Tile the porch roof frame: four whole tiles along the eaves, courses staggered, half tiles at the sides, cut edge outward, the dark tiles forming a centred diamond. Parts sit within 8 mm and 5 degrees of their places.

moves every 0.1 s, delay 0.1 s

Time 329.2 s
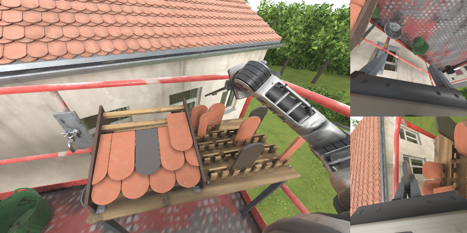C537 R559549371526544586531581450010e601560295 L369549268467593518426486435110e379507187 E479537

R449516488513496507500
R450517487513497507500
R451517487512498507500
R452518486511498507500
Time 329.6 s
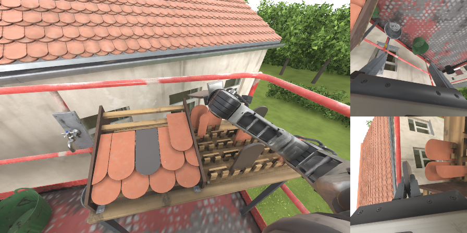C537 R537557366518530594524591467010e591572297 L369548268467593518426486434110e379507187 E479537

R453519484511498507500
R454520483511499507500
R455520482510500507500
R456521481510501507500
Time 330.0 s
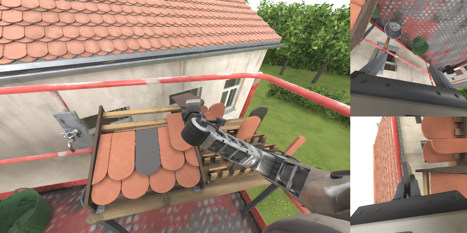C537 R517566360514517597515597481010e576584296 L369548268467593518426486434110e379507187 E479537

R458522479510501506500
R459523478509502506500
R460523477508503506500
R461523476507503505500e464511487
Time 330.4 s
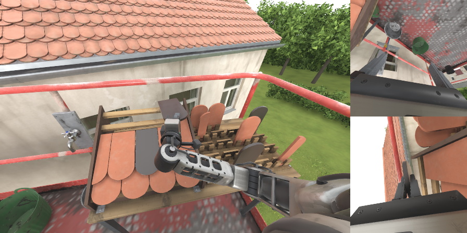C537 R499577351516506598506600493010e560593291 L369548268467593518426486434110e379507187 E479537

R465523475507503504500e466509485
R470522476506504504500e467512475
R477520479504504503500e472512474
R484515483503503501500e481508478
